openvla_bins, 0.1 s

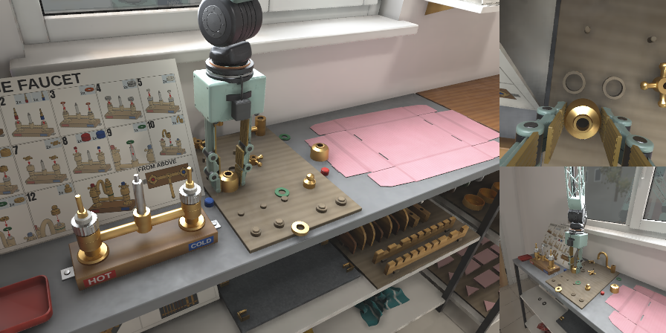R -49 23 831, -5 83 56, 87 -24 42, 47. Camera 1303, 5 -83 -56

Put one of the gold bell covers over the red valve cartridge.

128 122 124 128 128 128 61
